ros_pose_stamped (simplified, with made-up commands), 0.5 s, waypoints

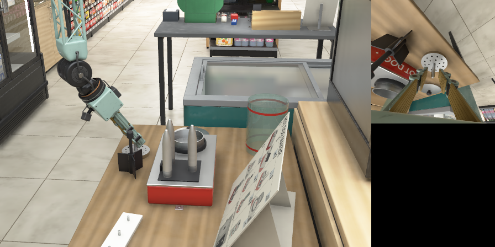R 593 -467 64, 35 -44 -83, 79 62 0, 40. Camera -834 -767 774, 91 8 -41, 8 -100 -1
pose: {position: {x: 0.5928, y: -0.4674, z: 0.0643}, orientation: {x: 0.417, y: 0.860, z: -0.129, w: 0.264}}
gripper: {position: 0.0400}

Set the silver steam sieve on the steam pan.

pose: {position: {x: 0.5923, y: -0.4673, z: 0.0645}, orientation: {x: 0.417, y: 0.860, z: -0.129, w: 0.264}}
gripper: {position: 0.0000}
